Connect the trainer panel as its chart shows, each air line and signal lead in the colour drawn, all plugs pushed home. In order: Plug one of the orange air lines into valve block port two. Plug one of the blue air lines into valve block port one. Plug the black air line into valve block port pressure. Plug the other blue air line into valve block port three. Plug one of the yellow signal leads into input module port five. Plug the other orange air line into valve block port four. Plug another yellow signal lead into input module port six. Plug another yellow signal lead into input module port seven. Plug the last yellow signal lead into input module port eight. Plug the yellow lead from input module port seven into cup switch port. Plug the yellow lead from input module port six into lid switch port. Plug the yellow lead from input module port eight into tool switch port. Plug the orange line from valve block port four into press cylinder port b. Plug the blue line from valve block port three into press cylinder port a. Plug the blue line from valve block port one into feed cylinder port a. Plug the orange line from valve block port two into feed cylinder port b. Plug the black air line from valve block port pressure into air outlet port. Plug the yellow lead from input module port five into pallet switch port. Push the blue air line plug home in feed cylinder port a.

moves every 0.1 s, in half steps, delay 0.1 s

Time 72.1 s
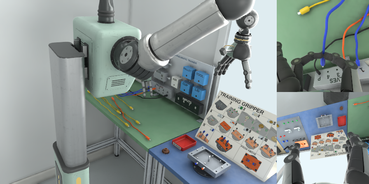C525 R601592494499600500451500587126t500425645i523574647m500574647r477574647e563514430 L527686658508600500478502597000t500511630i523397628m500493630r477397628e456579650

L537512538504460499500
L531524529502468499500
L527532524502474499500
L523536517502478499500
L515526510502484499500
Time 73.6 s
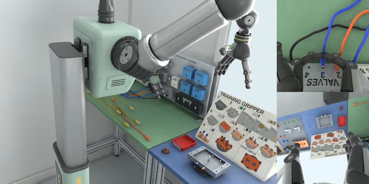C525 R601592494499600500451500587126t500425645i523574647m500574647r477574647e563513430 L540695669508600505446500584000t500511630i523397628m500493630r477397628e473586645

L508502506
L505500505
L507494504
L509490504503500497500
L510490506505500495500
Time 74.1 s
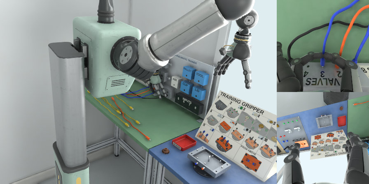C525 R601592494499600500451500587126t500425645i523574647m500574647r477574647e563513430 L541695670508599506446500584000t500511630i523397628m500493630r477397628e475587644

hold
L507494504
hold
hold
hold
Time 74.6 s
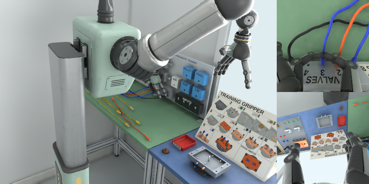C525 R601592494499600500451500587126t500425645i523574647m500574647r477574647e563513430 L541695671509599506446499584000t500511630i523397628m500493630r477397628e474587644

hold
L512492505503498495500
L514492507504498491500
L517490510
L518490512
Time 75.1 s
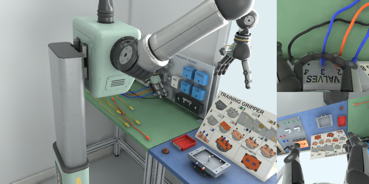C525 R600591494499600500451500587126t500425645i523574647m500574647r477574647e563513430 L542695671512599508445500584000t500511630i523397628m500493630r477397628e472587645

hold
L514496507
hold
L512496507
L513496509501500498500
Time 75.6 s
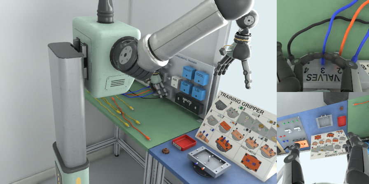C525 R600592494499600500451500587126t500425645i523574647m500574647r477574647e563513430 L543695671512599508445500584000t500511630i523397628m500493630r477397628e473587644

hold
hold
L510496506t500502499i500501501m500496500r500501501
L507496504t500507500m500491501
L504494501t500512499m500486500
L499488496m500485501
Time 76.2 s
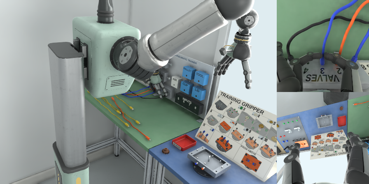C525 R601592494499600500451500587126t500425645i523574647m500574647r477574647e563513430 L543695672513599508445500584010t500515629i523398629m500488629r477397629e472587645

L494474491t500507500m500490501
L484460488500502500500t500501500m500499500
L472452479500506500500m500503500
L456454468500512500500e455470516
L439468456498522501500
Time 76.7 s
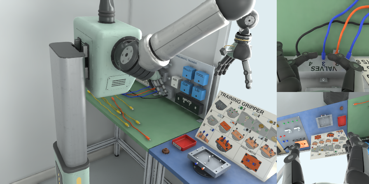C525 R601592494499600500451500587126t500425645i523574647m500574647r477574647e563513430 L538685667513599508450500586022t500520628i523398629m500481630r477398629e462580648

L426482447496532501500
L428492447497540503500
L438496454497546503500
L448502460497550503500
L455504464497552503500
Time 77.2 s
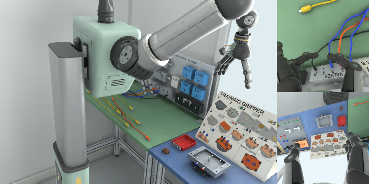C525 R601592494499600500451500587126t500425645i523574647m500574647r477574647e563513430 L520683654513599501487501599021t500520629i523398629m500481630r477398629e445577650

L456502468497554505500
L456502468497554505500
L456504468497554503500e485494500
L456504468497554503500e485490500
L459506470497554505500
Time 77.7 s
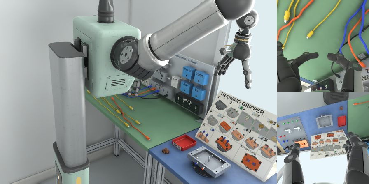C525 R601592494499600500451500587126t500425645i523574647m500574647r477574647e563513430 L507685645507599492543504590021t500520629i523398629m500481630r477398629e438576650

L463512470499554504500
L471524477499552502500
L479538485499548502500
L484548488501540504500
L484554486501530504500
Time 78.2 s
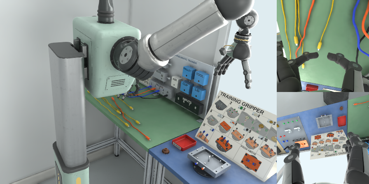C525 R601592494499600500451500587126t500425645i523574647m500574647r477574647e563514430 L501693641500600490575506565021t500520629i523398629m500481630r477398629e440578650

L486546487501518502500
L487532491500510500500
L492514494
L497502497
hold
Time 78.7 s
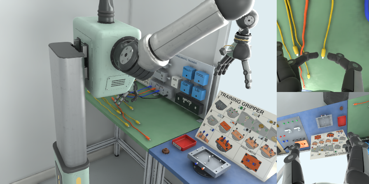C525 R601592494499600500451500587126t500425645i523574647m500574647r477574647e563514430 L499701639498599490581507558021t500520629i523398629m500481630r477398629e443581650

hold
L501512496
L502526493500502500500
L502532493
L502532493
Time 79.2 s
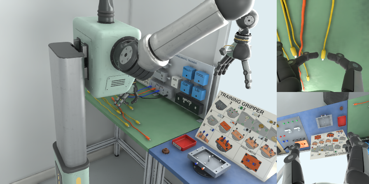C525 R601592494499600500451500587126t500425645i523574647m500574647r477574647e563514430 L499706638498599490582508557021t500520629i523398629m500481630r477398629e446584650

L501528496e524510498
L499522498
L499516498
L498512499
Lr500501501
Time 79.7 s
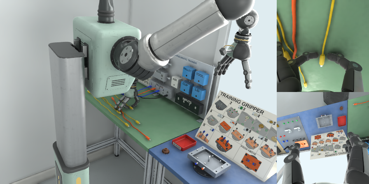C525 R601592494499600500451500587126t500425645i523574647m500574647r477574647e563513430 L500711638498600490582507557020t500519627i523398629m500481630r477396628e449586649

L495506497500502500500t500501502
Lt500501503
hold
Lm500501501
Lt500498502m500504500
Lt500497502m500505500
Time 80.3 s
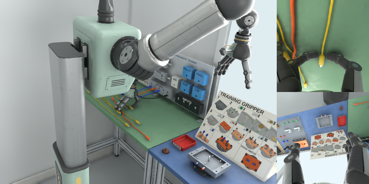C525 R601592494499600500451500587126t500425645i523574647m500574647r477574647e563513430 L500711638498600490582507557018t500518627i523398629m500482631r477396627e449586649

Lm500505500
Lt500498502m500505500r500502502
Lt500498502m500505500
Lt500498502m500505500
Lt500500501m500500501
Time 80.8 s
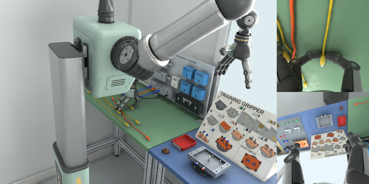C525 R601592494499600500451500587126t500425645i523574647m500574647r477574647e563513430 L500711638498600490582507556008t500515628i523398629m500489631r477396627e449586649

Lt500497499i500501501m500508495r500504504
Lt500491495i500503503m500517488r500506505
Lt500486492i500505504m500523482
Lt500487493i500506505m500521485r500506505
Lt500486493i500506505m500522485r500506505
